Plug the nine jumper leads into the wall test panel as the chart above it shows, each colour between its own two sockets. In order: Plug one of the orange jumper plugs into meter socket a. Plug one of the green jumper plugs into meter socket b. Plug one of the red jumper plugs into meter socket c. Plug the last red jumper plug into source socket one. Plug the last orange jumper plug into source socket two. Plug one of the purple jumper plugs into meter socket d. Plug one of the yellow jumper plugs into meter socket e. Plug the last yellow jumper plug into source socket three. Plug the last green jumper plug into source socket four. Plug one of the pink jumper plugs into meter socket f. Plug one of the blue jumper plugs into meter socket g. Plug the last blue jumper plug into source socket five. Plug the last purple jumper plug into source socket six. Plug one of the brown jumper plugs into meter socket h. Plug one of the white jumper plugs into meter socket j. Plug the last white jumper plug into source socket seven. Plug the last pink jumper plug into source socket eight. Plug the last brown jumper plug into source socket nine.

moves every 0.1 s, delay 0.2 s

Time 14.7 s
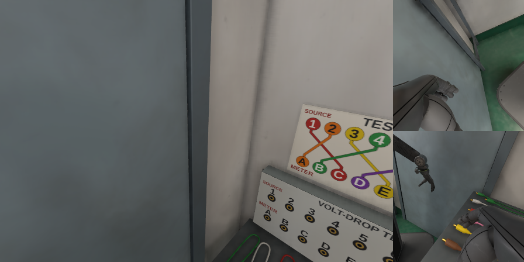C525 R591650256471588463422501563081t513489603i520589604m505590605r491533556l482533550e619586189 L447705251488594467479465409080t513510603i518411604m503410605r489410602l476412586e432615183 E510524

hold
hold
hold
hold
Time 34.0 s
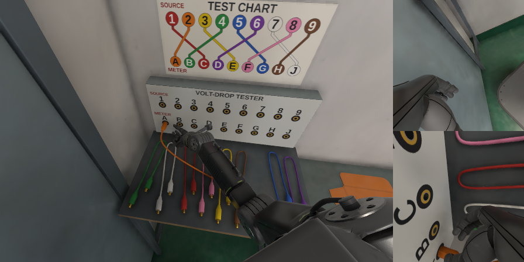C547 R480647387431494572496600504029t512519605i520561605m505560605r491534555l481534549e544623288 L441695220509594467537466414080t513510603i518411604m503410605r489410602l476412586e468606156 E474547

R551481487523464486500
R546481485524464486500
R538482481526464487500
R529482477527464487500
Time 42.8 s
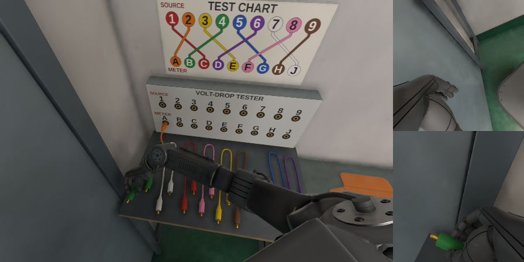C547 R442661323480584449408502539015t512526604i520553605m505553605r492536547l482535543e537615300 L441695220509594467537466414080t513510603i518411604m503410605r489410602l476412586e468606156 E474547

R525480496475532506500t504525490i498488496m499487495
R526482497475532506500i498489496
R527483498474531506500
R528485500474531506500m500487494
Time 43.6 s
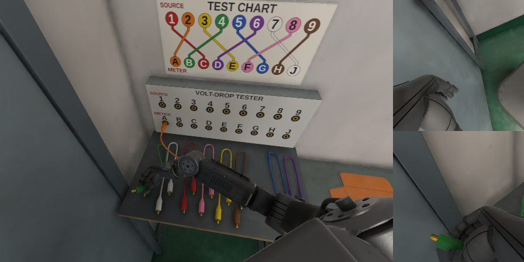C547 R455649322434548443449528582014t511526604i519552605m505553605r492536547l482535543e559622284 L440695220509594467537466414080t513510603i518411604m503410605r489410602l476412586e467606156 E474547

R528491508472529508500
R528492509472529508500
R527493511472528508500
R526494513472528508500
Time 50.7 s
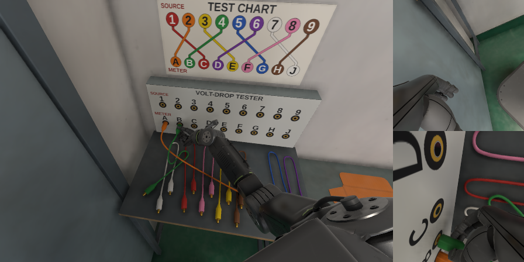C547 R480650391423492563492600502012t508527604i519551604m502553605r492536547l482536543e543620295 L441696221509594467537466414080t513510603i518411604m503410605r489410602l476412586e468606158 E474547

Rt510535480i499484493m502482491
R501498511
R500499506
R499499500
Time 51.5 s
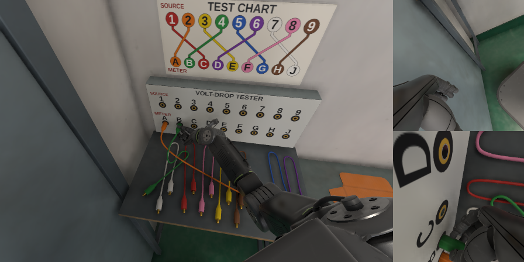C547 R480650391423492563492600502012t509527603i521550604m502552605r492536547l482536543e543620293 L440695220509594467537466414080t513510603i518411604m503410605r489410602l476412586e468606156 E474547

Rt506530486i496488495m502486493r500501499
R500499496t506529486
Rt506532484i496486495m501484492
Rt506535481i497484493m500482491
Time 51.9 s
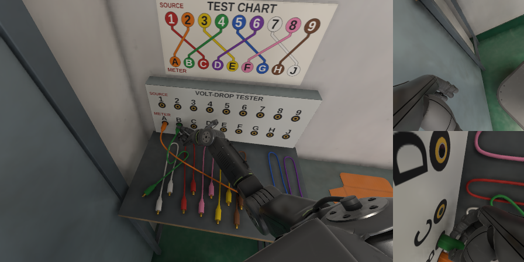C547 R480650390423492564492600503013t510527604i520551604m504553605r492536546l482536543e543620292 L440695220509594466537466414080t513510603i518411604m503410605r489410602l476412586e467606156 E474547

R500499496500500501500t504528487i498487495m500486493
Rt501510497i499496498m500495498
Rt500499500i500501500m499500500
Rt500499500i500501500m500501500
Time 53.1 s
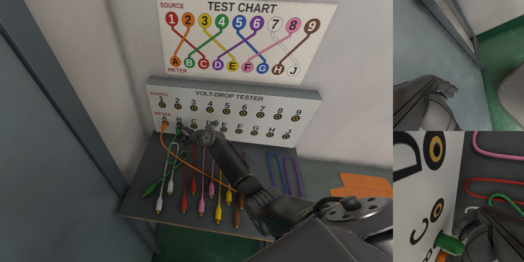C547 R480650389423492564491600503030t512518604i520561605m505560605r492535551l482533546e543621292 L440695220509594466537466414080t513510603i518411604m503410605r489410602l476412586e467606156 E474547

R517499492l501499502
R532497487r500500502e529506486
R545493483501499499500
R557488481507491495500l500500501
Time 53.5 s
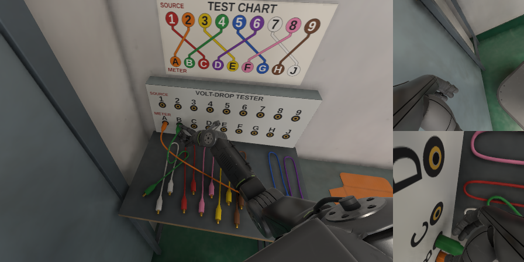C547 R484650388423492564491600503029t512518604i520560606m505560605r492534555l482532549e547622290 L441696220509594466537466414080t513510603i518411604m503410605r489410602l476412586e468606156 E474547

R563484480514482491500
R567480481522474487500l500501501
R568477481526469486500
R566475481529467485500
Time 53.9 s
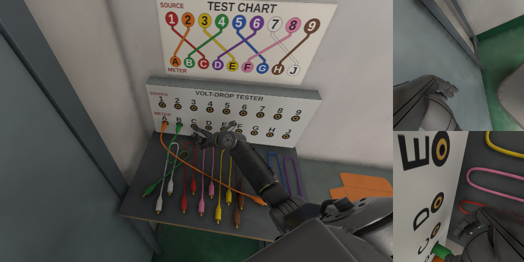C547 R501646382415492552498599512029t512518604i520560606m505560605r492534555l482532550e564621285 L440695220509594467537466414080t513510603i518411604m503410605r489410602l476412586e467606156 E474547

R561476481531466486500
R552478480532466486500
R544482479533466487500
R533485478533466488500
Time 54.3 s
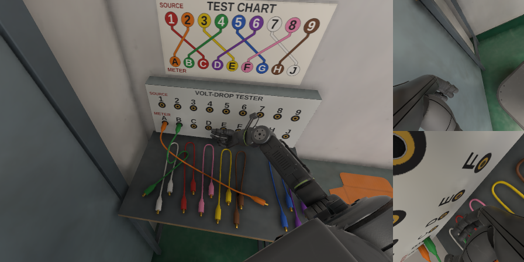C547 R520639375402496518504591542029t512518604i520560606m505560605r492534556l482533550e580614283 L440695220509594467537466414080t513510603i518411604m503410605r489410602l476412586e467606156 E474547

R524489477533466488500
R515493476532466489500
R507496475532466489500
R499499474531466489500
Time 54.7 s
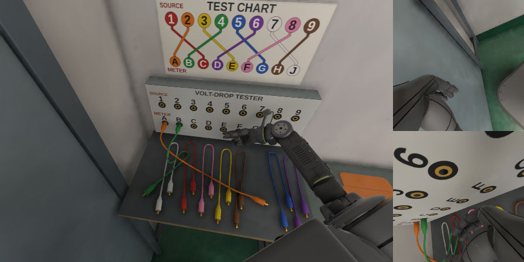C547 R529636367402509483494571570029t512518604i520560606m505560605r492534556l482533550e586611283 L440695220509594467537466414080t513510603i518411604m503410605r489410602l476412586e467606156 E474547

R492501473531465490500e505493506
R487503472531465490500e506491508
R483505472530464491500e508488510
R480508472530464491500e507488511
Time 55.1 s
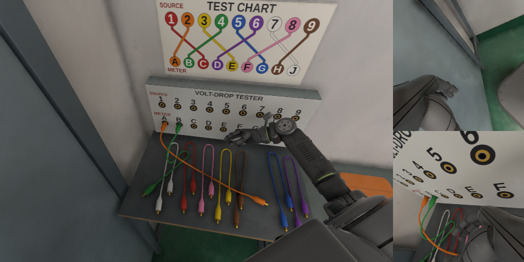C547 R528637358415530456472546584029t512518604i520560606m505560605r492534556l482533550e587609285 L440695220509594467537466414080t513510603i518411604m503410605r489410602l476412586e467606156 E474547

R476510471529463492500e505488514
R472512470528463493500e501490515
R468513470527462494500e495493516
R464515469526461495500e491494518
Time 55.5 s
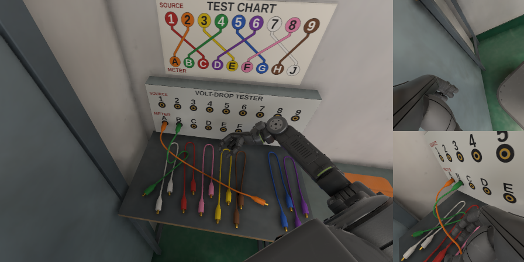C547 R522641349440553441444524579029t512518604i520560606m505560605r492534556l482533550e589605288 L440695220509594467537466414080t513510603i518411604m503410605r489410602l476412586e467606156 E474547

R462517469525460496500e486497520
R460518470524459497500e483497523
R459518471523459498500e479497526
R459518474522458500500e474497528
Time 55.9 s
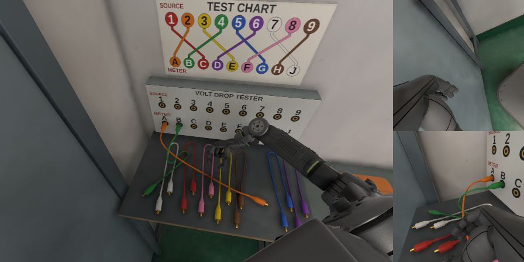C547 R512647340469572438416509553029t512518604i520560606m505560605r492534556l482533550e586604294 L440696220509594467537466414080t513510603i518411604m503410605r489410602l476412586e467606156 E474547

R458518475520459501500e469497529
R457519477517464502500e465500526
R455520480513471501500e463501523
R457520483508481501500e464505516
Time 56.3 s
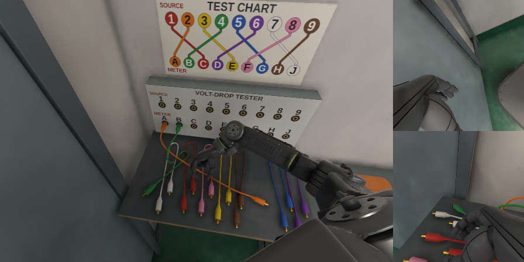C547 R500653332494585447401501514029t512518604i520560606m505560605r492534556l482533550e577603302 L440695220509594466537466414080t513510603i518411604m503410605r489410602l476412586e467606156 E474547

R461518487e468507510
R473513492
hold
hold
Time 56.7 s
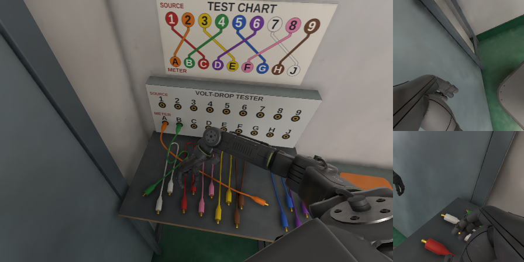C547 R489659328502588453400500497029t512518604i520560606m505560605r492534556l482533550e567605306 L440695220509594466537466414080t513510603i518411604m503410605r489410602l476412586e468606156 E474547

hold
hold
R500508494501501500500
R499516489501502500500
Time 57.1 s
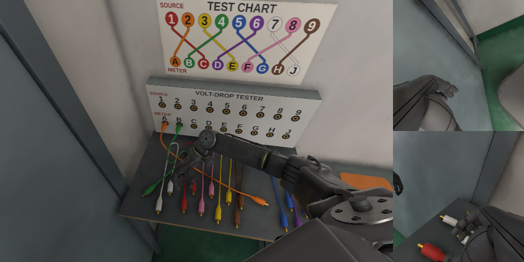C547 R487660328501588453400500497029t512518604i520560606m505560605r492534556l482533550e566605307 L440695220509594467537466414080t513510603i518411604m503410605r489410602l476412586e467606156 E474547

R499525484501502500500
R499529483501503500500
R500530483501502500500
R500527485
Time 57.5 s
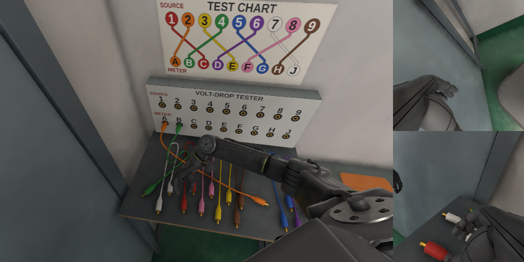C547 R487666324500589454400500499029t512518604i520560606m505560605r492534556l482533550e566608304 L440695220509594467537466414080t513510603i518411604m503410605r489410602l476412586e467606156 E474547

R500522488
R500516490
hold
R500505496
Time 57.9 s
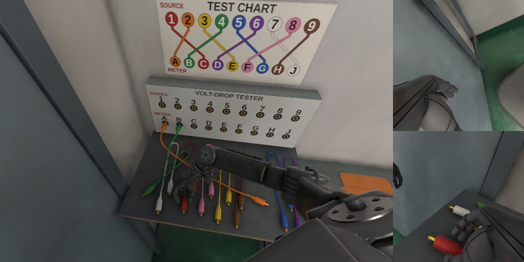C547 R487674320500589454400500500029t512518604i520560606m505560605r492534556l482533550e565611301 L440695220509594467537466414080t513510603i518411604m503410605r489410602l476412586e467606156 E474547

hold
hold
Rt501502501i500496500m501498501
R501500499t501507501i500494500m500492501
Rt501511500i500494499m500490500
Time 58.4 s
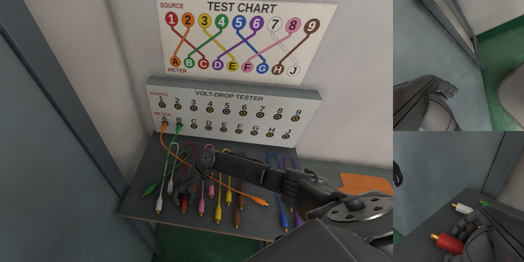C547 R487675320500589454400500500029t512518604i520560606m505560605r492534556l482533550e565611301 L440695220509594467537466414080t513510603i518411604m503410605r489410602l476412586e467606156 E474547

R501500499t500506500i500494500m500494500
Rt500501500m500499500
Rt500506498i499497499m500497498r500500499l500500499
Rt501513496i499496498m499494497r500500498l500500498
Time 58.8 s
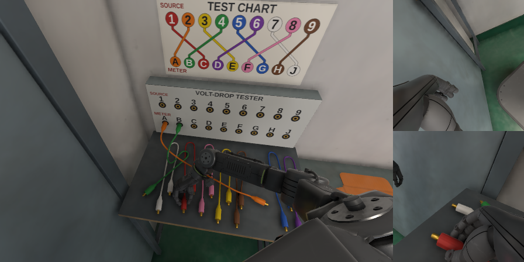C547 R487675320500589454400500500017t513524605i520554606m506554606r492534556l482533550e565611301 L440696220509594467537466414080t513510603i518411604m503410605r489410602l476412586e467606157 E474547

Rt502517494i498494497m499492496r500500497
Rt501511497i499495499m500495499l501500498
Ri499495499m500495498r500500498l501501498
Rr500500498
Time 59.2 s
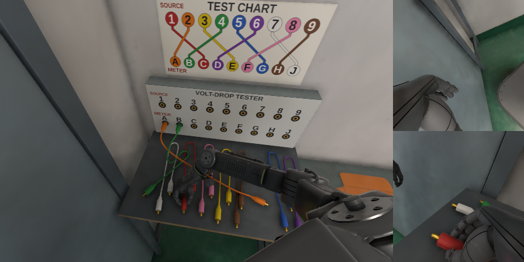C547 R487675320500589454400500500015t513526604i520553605m505553605r492534553l482533548e565611301 L440695220509594467537466414080t513510603i518411604m503410605r489410602l476412586e467606156 E474547

Rt501511497i499494498m500494498r500500498l500500498
Rt500510497i499495498m500495498r500500498l500500498
R500498500r500500498
R500496500r500500498l500500498
R500491500r500501498
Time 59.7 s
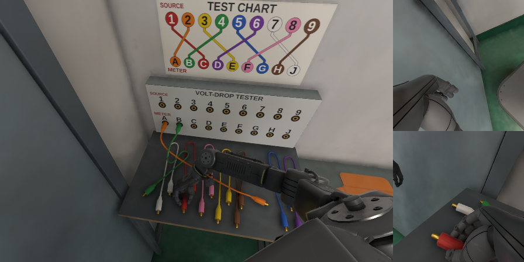C547 R487675320500589454400500500016t513525604i520553605m506554605r492534550l482534545e565611301 L440695220509594467537466414080t513510603i518411604m503410605r489410602l476412586e467606156 E474547

R500486499
R500479499
R500475499
R500480499t501510497i500496499r499501499l500501499
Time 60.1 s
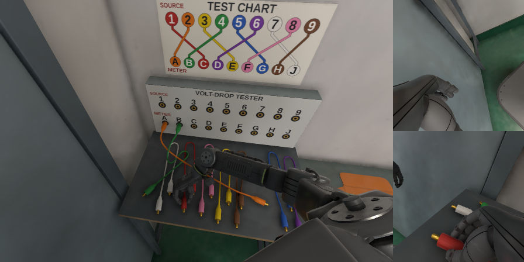C547 R487672320500589454400500500016t512525604i520553605m506554605r492534548l482534544e567610301 L440695220509594467537466414080t513510603i518411604m503410605r489410602l476412586e467606156 E474547

hold
R500494499
Rr500501499
hold
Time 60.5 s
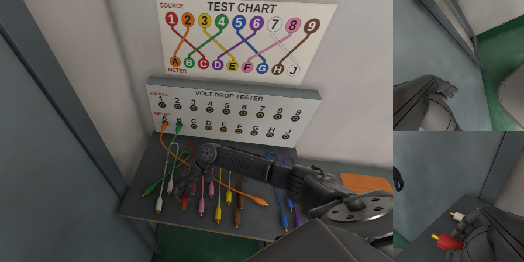C547 R487667320500589454400500500016t512525604i520553605m506554605r491535547l482535543e569609302 L440695220509594466537466414080t513510603i518411604m503410605r489410602l476412586e467606156 E474547

Rt502510497
R500499499500501500500t502512496i499495499m499494498
R501498500498505500500t502518494i499492498m499491497
R503496501495511500500
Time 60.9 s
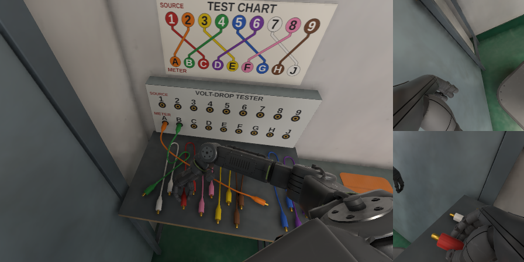C547 R487666320500589454400500500016t513525604i520553605m506554605r491536547l482535543e569609302 L440695220509594467537466414080t513510603i518411604m503410605r489410602l476412586e467606156 E474547

R505493503490519499500t502518494i498491497
R507490504486525499500m500491496
R508489505483530499500
R509488505481532500500
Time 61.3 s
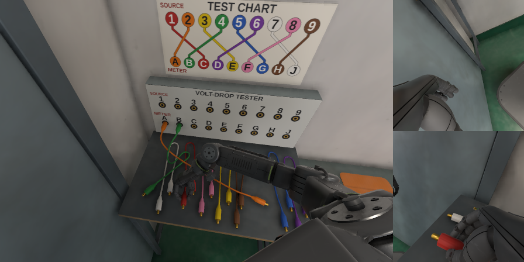C547 R488665320494586449401501513015t513526604i520553605m505553605r491536547l482535543e572608300 L440695220509594466537466414080t513510603i518411604m503410605r489410602l476412586e467606156 E474547

R510489505479534500500
R510489505478534501500e524494488
R509489506477533501500
R509489506476533502500
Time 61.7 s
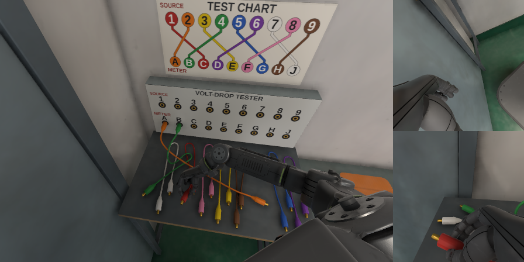C547 R490661322476575438411508544015t512526604i519553605m505553605r491536547l482535543e579607296 L440695220509594467537466414080t513510603i518411604m503410605r489410602l476412586e467606156 E474547

R508489506475532502500
R509490506475532503500
R509491506475531503500
R509491506474531503500
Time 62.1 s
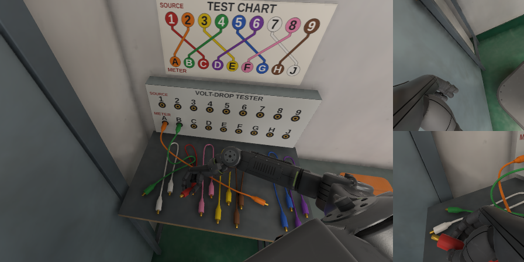C547 R491657323452557434430521569014t512526604i519553605m505553605r491536547l482535543e586605293 L440695220509594466537466414080t513510603i518411604m503410605r489410602l476412586e467606156 E474547

R508491506474530504500
R508491507474530504500
R508491507473530505500
R508490507473530505500
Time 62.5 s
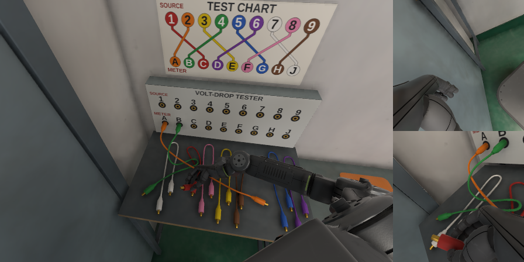C547 R493654326429538440454540580014t512526604i519553605m505553605r491536547l482535543e591603289 L440695220509594467537466414080t513510603i518411604m503410605r489410602l476412586e467606156 E474547

R508490507473530505500
R509490508473530505500
R508490508473529505500
R508490509473529506500e513476511
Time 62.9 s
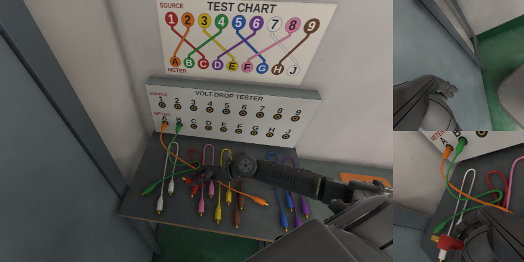C547 R495650329411519458477561576014t511526604i519552605m505554605r491536547l482535543e595600287 L440695220509594467537466414080t513510603i518411604m503410605r489410602l476412586e467606156 E474547

R506490512473530506500e509477514
R504491515473530507500e506489505
R502492519473530508500
R500493524473530508500
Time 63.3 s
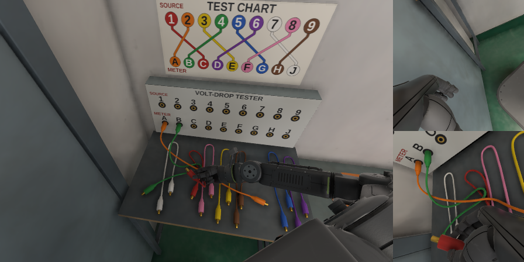C547 R497647333401506484495579561014t511526604i519552605m505554605r491536547l482535543e599593290 L440695220509594467537466414080t513510603i518411604m503410605r489410602l476412586e467606156 E474547

R499495530474531508500t505520493i499491497m499488495
R498497536475532508500t506523491i499489496m499487494
R497500542476533509500t506525490i499488496m499486494
R494502547476534510500e449552474
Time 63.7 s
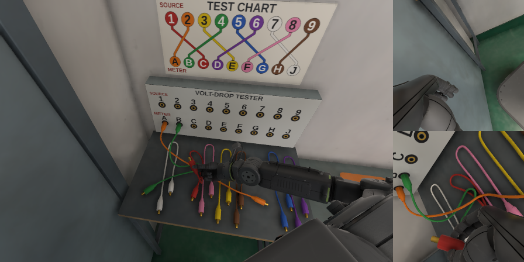C547 R497644342401497515502593537014t511527604i520552605m505554605r491536547l482535543e595602283 L440695220509594467537466414080t513510603i518411604m503410605r489410602l476412586e467606156 E474547

R493504549477534511500e433556473
R492506549478533511500e419554474
R493508547481530511500e415545481
R494511545484526510500e419532491
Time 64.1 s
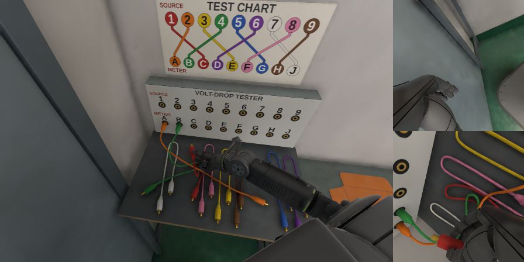C547 R496645357412494548500599513014t513527604i521552605m504553605r491536547l482535543e579618276 L440695220509594467537466414080t513510603i518411604m503410605r489410602l476412586e467606156 E474547

R495512542489518508500e433518503
R496513538e453507514
R498509527
hold
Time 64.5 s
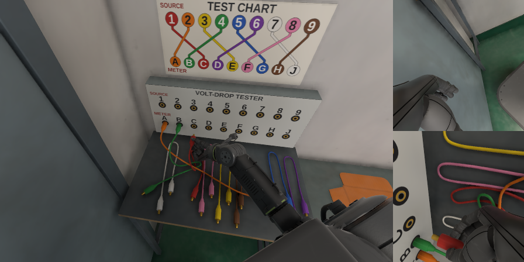C547 R495648372428495569492600498013t513526604i521552605m504552605r491536547l482535543e558626275 L440696220509594467537466414080t513510603i518411604m503410605r489410602l476412586e468606157 E474547

R499502506499501500500
R500500501t502522491i498489496m501490495
Rt501518493i498492497m501492496
hold
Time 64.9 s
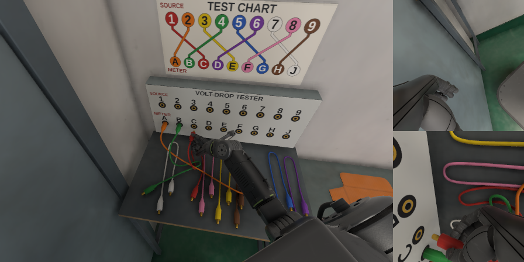C547 R495650377430496571490599496013t514526604i521552605m504552605r491536547l482535543e555626278 L440695220509594466537466414080t513510603i518411604m503410605r489410602l476412586e467606156 E474547

hold
R500500501502498500500t502518494i498491497
R500500503503496499500
R500500505505494499500
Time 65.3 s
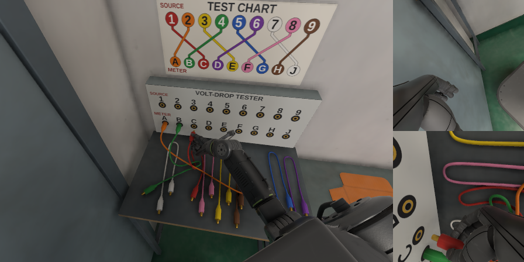C547 R495650378430496571490599496014t513526604i520553605m505553605r491536547l482535543e555626278 L440696220509594467537466414080t513510603i518411604m503410605r489410602l476412586e467606156 E474547

R501500506505494499500
R501500506505494499500
R502500505504495499500
hold
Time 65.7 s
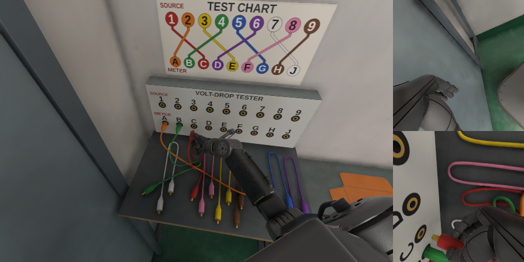C547 R495650379426493567491600500014t513526604i520553605m505553605r491536547l482535543e557624280 L440695220509594467537466414080t513510603i518411604m503410605r489410602l476412586e467606156 E474547

R501499502502498500500
hold
hold
hold
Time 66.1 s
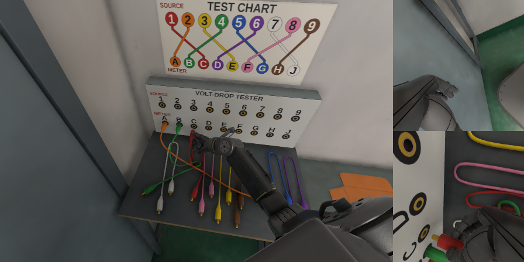C547 R495650380423492564492600503014t513526604i520553605m505553605r491536547l482535543e557624282 L440695220509594467537466414080t513510603i518411604m503410605r489410602l476412586e467606156 E474547

hold
R500499502499501500500
R500499506499502500500
R500499508
R501500508499502500500
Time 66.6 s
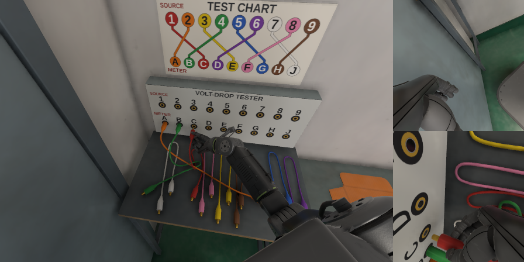C547 R495650381424492564492600503014t513526604i520553605m505553605r491536547l482535543e557624282 L440695220509594467537466414080t513510603i518411604m503410605r489410602l476412586e467606156 E474547

R501500507
R501499507
R501499507
R501499507
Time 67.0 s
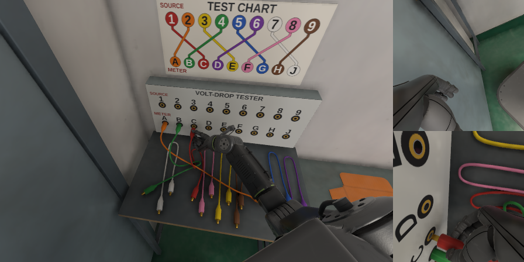C547 R495650384425492565492600502014t513526604i520553605m505553605r491536547l482535543e556623284 L440695220509594467537466414080t513510603i518411604m503410605r489410602l476412586e467606156 E474547

hold
hold
Rt502521492i499490496m500490496
Rt502523491i499489496m499489496
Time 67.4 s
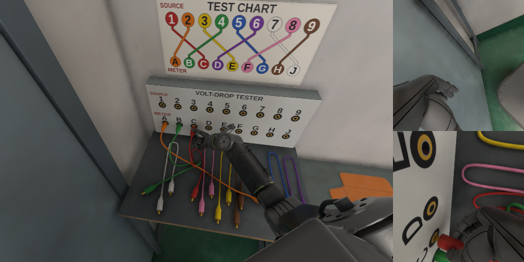C547 R495650385425492565492600502014t512526604i519552605m505553605r491536547l482535543e556623286 L440696220509594467537466414080t513510603i518411604m503410605r489410602l476412586e467606157 E474547

Rt503525489i498488495m499488495
Ri498488496
R500499502t504529487i498486495m500486494
R501499505t506535481i498482492m500482491
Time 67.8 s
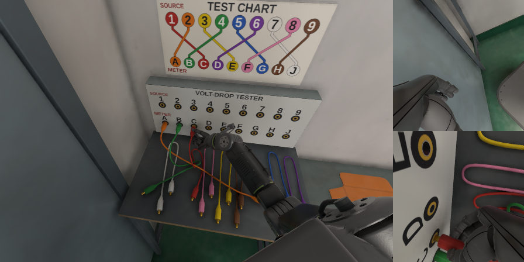C547 R495650385425493565492600502013t512527604i519552605m504553605r491536547l482535543e556623286 L440696220509594467537466414080t513510603i518411604m503410605r489410602l476412586e467606157 E474547

R501498509t506536480i497481492m500481491
R502498512t506537479i496481492m498480490
R502498514
R502498515
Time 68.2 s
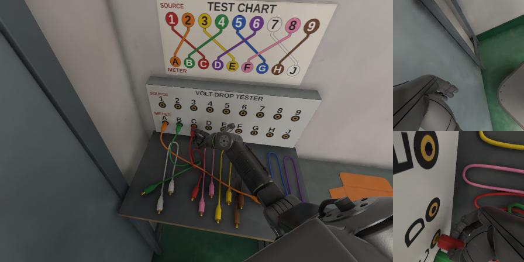C547 R496650387425493565492600502012t510527604i520551605m502553605r491536547l482535543e555622288 L440696220509594467537466414080t513510603i518411604m503410605r489410602l476412586e467606157 E474547

R503497517t508536480
R503497518t508535481i496484493m498482491
R503497518t508533483i496485494m498483492
R501497516t507531485i496486495
